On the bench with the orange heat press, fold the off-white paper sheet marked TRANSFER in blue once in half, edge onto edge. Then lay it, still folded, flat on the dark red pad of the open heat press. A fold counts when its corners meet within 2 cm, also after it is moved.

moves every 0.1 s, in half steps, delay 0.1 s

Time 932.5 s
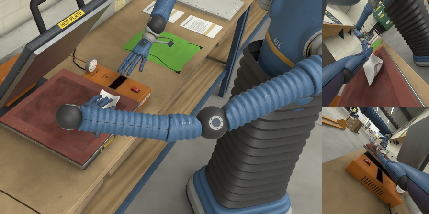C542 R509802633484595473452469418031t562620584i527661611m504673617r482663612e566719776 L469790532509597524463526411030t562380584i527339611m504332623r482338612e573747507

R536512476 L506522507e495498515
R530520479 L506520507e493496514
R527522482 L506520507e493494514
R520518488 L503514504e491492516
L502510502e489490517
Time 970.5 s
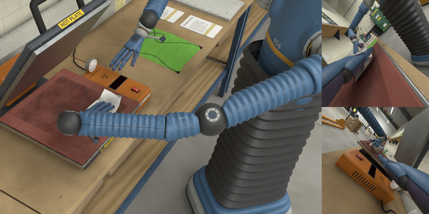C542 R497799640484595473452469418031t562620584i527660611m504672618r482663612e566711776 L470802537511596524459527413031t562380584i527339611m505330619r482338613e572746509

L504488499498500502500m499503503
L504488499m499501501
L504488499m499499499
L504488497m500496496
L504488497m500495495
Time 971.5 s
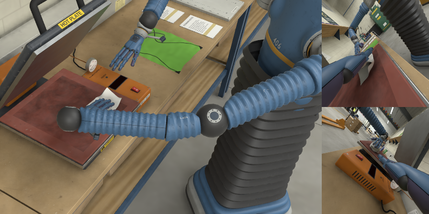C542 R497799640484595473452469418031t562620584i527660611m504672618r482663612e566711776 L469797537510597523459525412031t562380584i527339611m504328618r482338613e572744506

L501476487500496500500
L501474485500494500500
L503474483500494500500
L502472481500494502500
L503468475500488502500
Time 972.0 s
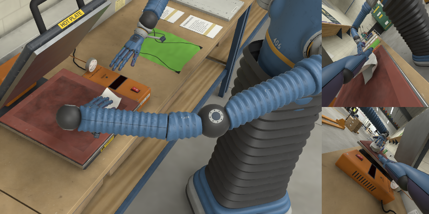C542 R497799640484595473452469418031t562620584i527660611m504672618r482663612e566711776 L469792533509597524463525410031t562380584i527339611m504328618r482338613e574742502

L506460470500482500500
L510452461500476500500
L510452459500474500500
L508466472502482500500
hold
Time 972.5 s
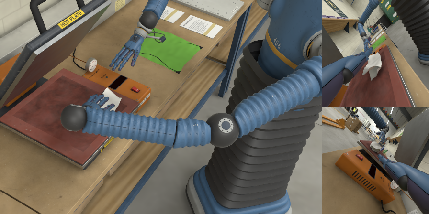C542 R497799640484595473452469418031t562620584i527660611m504672618r482663612e566711777 L469782524504597524480525405031t562380584i527339611m504328618r482338613e580741490

hold
hold
R502496498 L520500506500484502500
L539502512500468502500
L551504512500460500500
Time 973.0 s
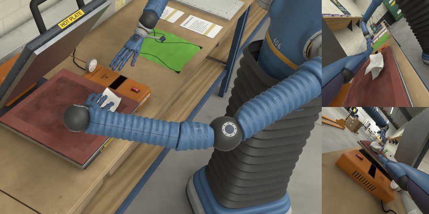C542 R497799640484595473452469418031t562620584i527660611m504672618r482663612e565711776 L471782525502597525489525404031t562380584i527339611m504328618r482338613e588746482

L548502516500460502500
L547502519502462502500
L545504521502462502500
L545504521502460500500
L547504521502462500500e567526459
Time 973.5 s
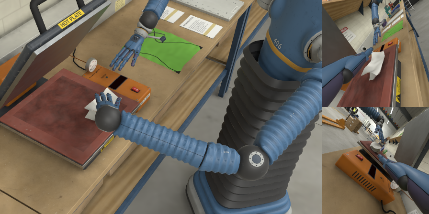C542 R497799640484595473452469418031t562620584i527660611m504672618r482663612e566711776 L483783530493597523524524406031t562380584i527339611m504328618r482338613e608754465

L547502519500462502500
L547504519500462502500
L546504517502462502500
L545504519502462502500
L543504520500462502500
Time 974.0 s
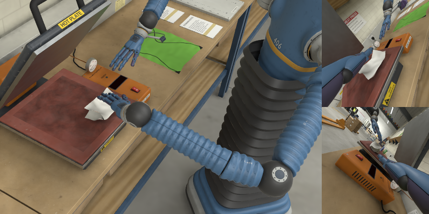C542 R497799640484595473452469418031t562620584i527660611m504672618r482663612e566711776 L494785535484597519555525421031t562380584i527339611m504328618r482338613e624756455

L541504520500464500500
L531502512500474500500
L520500508500486500500e512514499
L511498506500492500500e506522507
L506494517500496502500e498564531
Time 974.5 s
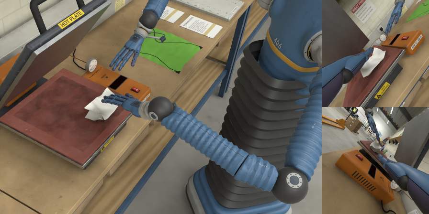C542 R497799640484595473452469418031t562620584i527660611m504672618r482663612e565711776 L501786539480597515572525435031t562380584i527339611m504328618r482338613e631756451

L506492519500496502500e497616562
L511500504500492500500e508652586
L516504488500490498500e513632583
L516502490500490498500e511588561
L512500498498490500500e504558546
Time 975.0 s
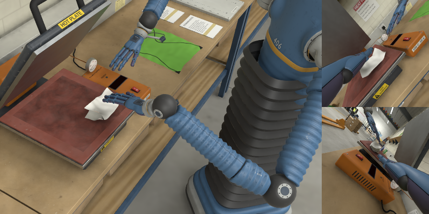C542 R497799640484595473452469418031t562620584i527660611m504672618r482663612e565711776 L503786540479597514577525441031t562380584i527339611m504328618r482338613e634787469

L513500505498488500500e502572567
L521500512498482500500e501610614
L527502513498478500500e504622646
L523508512500478500500e503598632
L507514513498484500500e499554584
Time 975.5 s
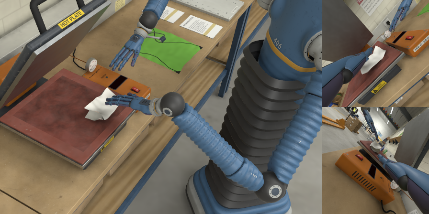C542 R497799640484595473452469418031t562620584i527660611m504672618r482663612e565711776 L507787542477597511584525452031t562380584i527339611m504328618r482338613e635807490

L494522511498492500500e496528550
L488524511498494500500e494518538
L488524511500494500500e495516536
L491524514500494500500e497516535
L494520511e497516535
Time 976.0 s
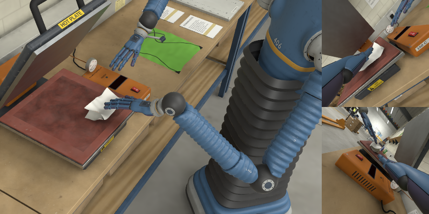C542 R497799639484595473452469418031t562620584i527660611m504672618r482663612e565711776 L505794545476597509589525461031t562380584i527339611m504328618r482338613e636818507

L497514507e499516535
L500512500e501516533
L502510500e501514535
L502512498e502512528
L502510498
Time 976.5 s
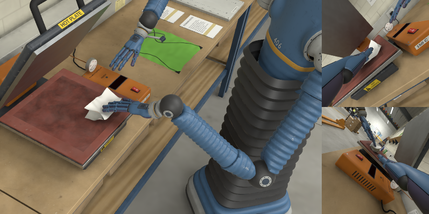C542 R497799640484595473452469418031t562620584i527660611m504672618r482663612e565711776 L504799547476597508589525462031t562380584i527339611m504328618r482338613e637822515

L502512500
L502510500
L502510500
L502510500
L502508500
